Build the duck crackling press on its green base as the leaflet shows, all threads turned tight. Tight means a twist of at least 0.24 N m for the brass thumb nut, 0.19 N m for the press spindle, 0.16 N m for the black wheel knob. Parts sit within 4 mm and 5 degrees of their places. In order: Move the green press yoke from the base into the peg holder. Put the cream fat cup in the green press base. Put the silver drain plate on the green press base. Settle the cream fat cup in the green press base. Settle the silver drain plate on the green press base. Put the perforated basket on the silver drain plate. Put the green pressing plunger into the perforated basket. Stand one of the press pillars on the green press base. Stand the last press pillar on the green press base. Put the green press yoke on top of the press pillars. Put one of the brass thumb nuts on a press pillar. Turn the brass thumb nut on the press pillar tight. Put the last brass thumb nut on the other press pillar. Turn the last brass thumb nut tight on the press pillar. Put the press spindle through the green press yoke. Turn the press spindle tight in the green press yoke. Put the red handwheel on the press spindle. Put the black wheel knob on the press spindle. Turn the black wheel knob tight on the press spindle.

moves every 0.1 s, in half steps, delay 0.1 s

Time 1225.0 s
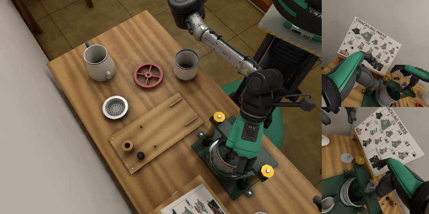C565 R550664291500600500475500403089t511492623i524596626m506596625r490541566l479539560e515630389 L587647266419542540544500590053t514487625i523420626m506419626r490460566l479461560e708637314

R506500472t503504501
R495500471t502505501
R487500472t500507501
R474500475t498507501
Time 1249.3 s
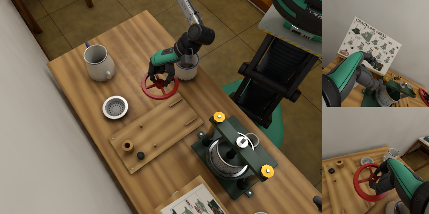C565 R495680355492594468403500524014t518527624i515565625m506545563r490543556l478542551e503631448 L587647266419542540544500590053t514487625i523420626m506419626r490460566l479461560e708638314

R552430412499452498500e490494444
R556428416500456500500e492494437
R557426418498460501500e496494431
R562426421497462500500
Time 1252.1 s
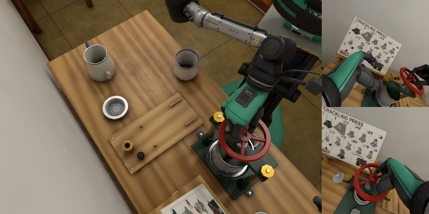C565 R548647298520594472418500442014t514527624i515565625m506545563r490543556l478542551e511628394 L587647266419542540544500590053t514487625i523420626m506419626r490460566l479461560e708638314

R508504504500496500500
R511504504
R511504504500498500500
R510504502500496500500
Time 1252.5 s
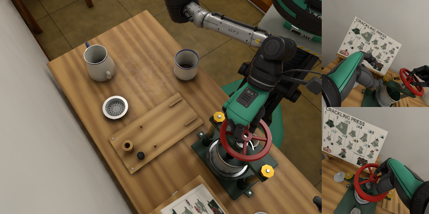C565 R549648299520594472419500441014t514527624i515565625m506545563r490543556l478542551e511628394 L587647266419542540544500590053t514487625i523420626m506419626r490460566l479461560e708638314

R505506503
R503508503
R501508502
R500508500
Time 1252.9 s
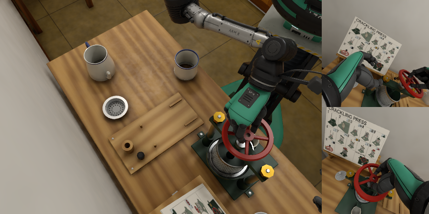C565 R551650299521594473420500439014t514527624i515565625m506545563r490543556l478542551e511629394 L587647266419542540544500590053t514487625i523420626m506419626r490460566l479461560e708638314

R500508500
R498510501
R501508502
R501508502
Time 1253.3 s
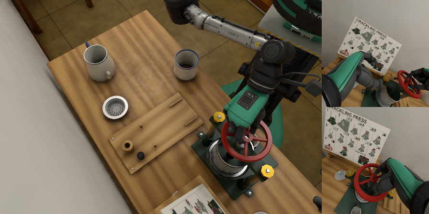C565 R551652299521594473420500439014t514527624i515565625m506545563r490543556l478542551e511630395 L587647266419542540544500590053t514487625i523420626m506419626r490460566l479461560e708638314

R501508502
R500510500
R500510500
R500508500
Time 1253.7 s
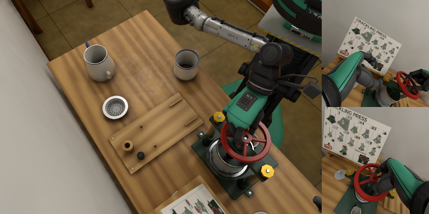C565 R551654299521594473420500439014t514527624i515565625m506545563r490543556l478542551e511632395 L587647266419542540544500590053t514487625i523420626m506419626r490460566l479461560e708638314

R500508503
R500508503
R501510502
R501510502
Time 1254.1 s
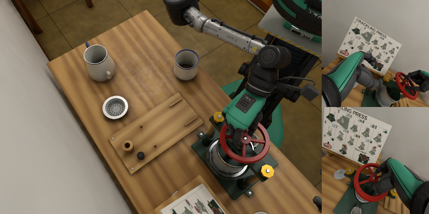C565 R551657299521594473420500439014t514527624i515565625m506545563r490543556l478542551e511633395 L587647266419542540544500590053t514487625i523420626m506419626r490460566l479461560e708638314

R501510502
R500508503
R498506501
Rt503525491
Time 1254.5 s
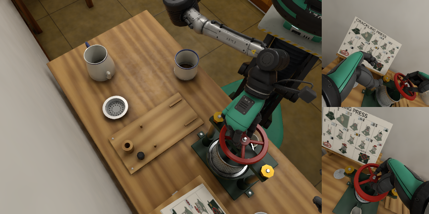C565 R551659299521594472420500439014t514527624i515565625m506545563r490543556l478542551e511634396 L587647266419542540544500590053t514487625i523420626m506419626r490460566l479461560e708638314

R501498502
hold
hold
hold
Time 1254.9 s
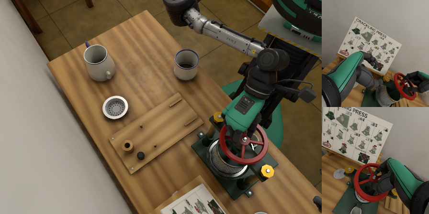C565 R551659299521594473420500439014t515527624i515565625m506545563r490543556l478542551e511634396 L587647266419542540544500590053t514487625i523420626m506419626r490460566l479461560e708638314

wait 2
Rt501514497i502485496
Rt500501500i500499500
Rt500499500i500501500
Rt500499500i500501500
Rt500498500i500501500
Rt500498500i500502500
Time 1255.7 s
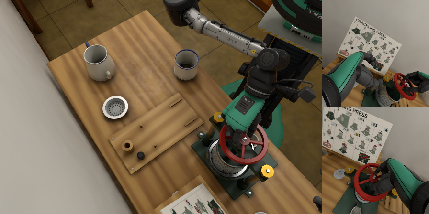C565 R551659299521594472420500439017t515524624i515568626m506545563r490543556l478542551e511634396 L587647266419542540544500590053t514487625i523420626m506419626r490460566l479461560e708638314

Rt500493500i500508500m500500502r500498502l500499501
Ri500508500m500498507r500499504l501498505
Ri500505500m500498507l501497505
Rm500499507r500499507l501498505
Rm500500505r500499505l500500503
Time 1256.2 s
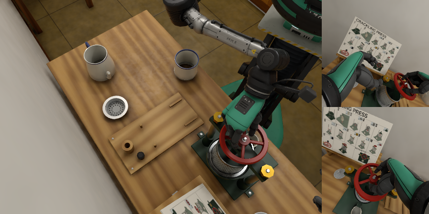C565 R551659299521594473420500439027t514518624i515576626m506543569r490541560l478540555e511634396 L587647266419542540544500590053t514487625i523420626m506419626r490460566l479461560e708638314

Rr500499505l500500503
Rm500500502
hold
Rl501500501
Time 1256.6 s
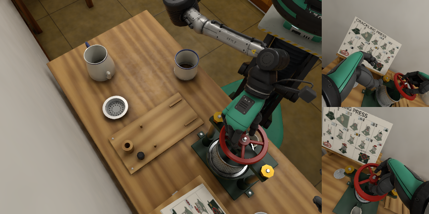C565 R551659299521594473420500439027t514518624i515576626m506543574r490540566l479539559e511634396 L587647266419542540544500590053t514487625i523420626m506419626r490460566l479461560e708638314

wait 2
R497488503
R495474507
R492456509
R484450513
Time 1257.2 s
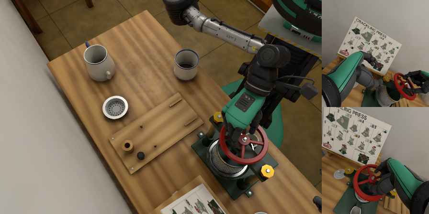C565 R550655300521594472420500439027t514518624i515576626m506543574r490540566l479539560e511633396 L587647266419542540544500590053t514487625i523420626m506419626r490460566l479461560e708638314

R466464515501496502500
R441488517504490505500
R410508516509482511500
R389522515511476514500e472488561
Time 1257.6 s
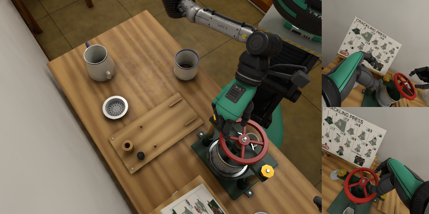C565 R542650303520595475424499436027t514518624i515576626m506543574r490540566l479539560e508630400 L587647266419542540544500590053t514487625i523420626m506419626r490460566l479461560e708638314

R387544509513472516500
R394564503513472516500
R405582500511476514500
R409590499509480511500
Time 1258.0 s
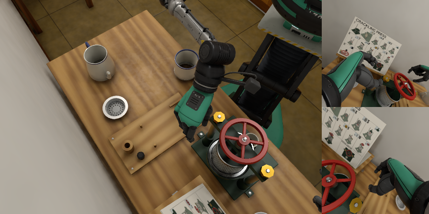C565 R518660305513598488438498422027t514518624i515576626m506543574r490540566l479539560e504630411 L587647266419542540544500590053t514487625i523420626m506419626r490460566l479461560e708637314

R415596497506482511500
R416598498506484511500
R421600497505486509500e504520499
R421602494505488509500e508520491
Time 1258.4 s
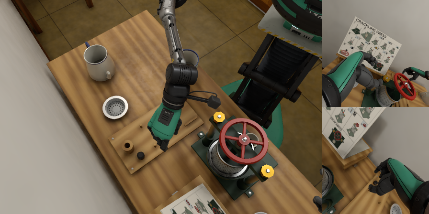C565 R500680305507600495448499414027t514518624i515576626m506543574r490540566l479539560e504634415 L587647266419542540544500590053t514487625i523420626m506419626r490460566l479461560e708637314

R421602494505490509500e512524480
R424600495505490506500e519526472
R432588496502492506500
R445574496501494504500
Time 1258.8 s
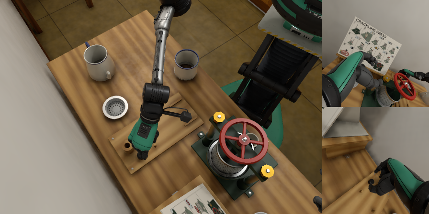C565 R484701304503600499456501410027t514518624i515576626m506543574r490540566l479539560e506639411 L587647266419542540544500590053t514487625i523420626m506419626r490460566l479461560e708638314

R461554496501496504500
R473538496
R487518497
hold
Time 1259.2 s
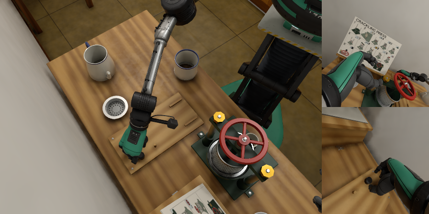C565 R476712304501600500458501409027t514518624i515576626m506543574r490540566l479539560e510643405 L587647266419542540544500590053t514487625i523420626m506419626r490460566l479461560e708637314

hold
R500500500
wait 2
Rt500497501i501505501m500500505
Rt500488501i502514501m499504521
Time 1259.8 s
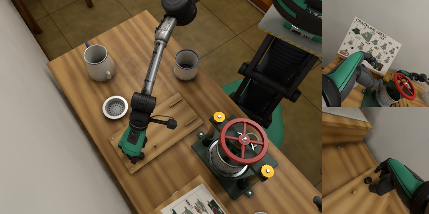C565 R476712304501600500458500409027t514518624i515576626m506543574r490540566l479539560e510643404 L587647266419542540544500590053t514487625i523420626m506419626r490460566l479461560e708637314

Rt500478500i505522500m498526542
Rt501475499i507520499m500549544
Rt501481498i506516498m501557528
Ri504508498m502536508
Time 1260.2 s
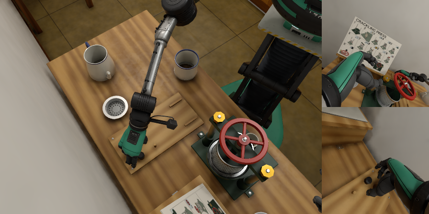C565 R476712304501600500458500409069t515497625i520597626m504566616r490540566l479539560e510643404 L587647266419542540544500590053t514487625i523420626m506419626r490460566l479461560e708637314

Ri502504499m501519500
hold
R500502500500498500500t500503501i500498501m500496501
R503512500t500508501i500491501m500487500
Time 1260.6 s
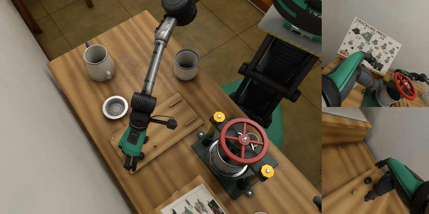C565 R476712303501600500458500409096t515488623i524605624m506605625r490540566l479539560e510643404 L587647266419542540544500590053t514487625i523420626m506419626r490460566l479461560e708637314

R504522502501498502500t500513501i500489501
R504530502t500514501i500490500m500489500
R501534502t500512500i500491499m500488500
R501530502t500512500i500490500m500488500
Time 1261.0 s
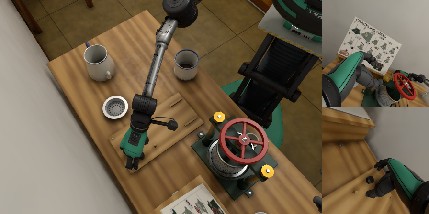C565 R476716304500600501459501409078t515500624i523594626m506592625r490540566l479539560e511645403 L587647266419542540544500590053t514487625i523420626m506419626r490460566l479461560e708637314

R501518502t500512500i500489500m500488500
R498508501500500500500t500511500i500488500m500495500
Rt500503500i500496500m500495500
Rt500502500i500495500
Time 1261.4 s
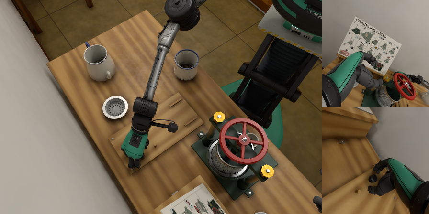C565 R476720304500600501459501409050t515514625i523580626m506578625r490540566l479539560e513646402 L587647266419542540544500590053t514487625i523420626m506419626r490460566l479461560e708637314

Rt500499500i500499500m500499500
Rt500507499i500495499m500497499r500500499l500500499
Rt500502500i500497500m500497500r501500500l500499500
Rt500506500i500492500m500492500l500500501
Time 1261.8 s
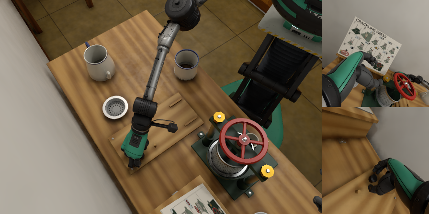C565 R476720304500600501459501409041t515518624i523575625m506575625r490540566l479539559e513646402 L587647266419542540544500590053t514487625i523420626m506419626r490460566l479461560e708637314

Rt499509500i500489500m500489500l500500501
Rt500511500i500488500m500488500
Rt500511500i500495500m500495500r499500500
Rt500498500i500495500m500501500
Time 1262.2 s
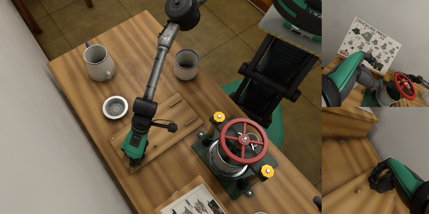C565 R476720304500600501459501409023t515526625i524564626m506564626r491540566l479539560e513646402 L587647266419542540544500590053t514487625i523420626m506419626r490460566l479461560e708637314

Rt500505498i500497499m500497498l500500499
Rt501512496i499494498m500493497r500500497l501500497
hold
Rr500500497
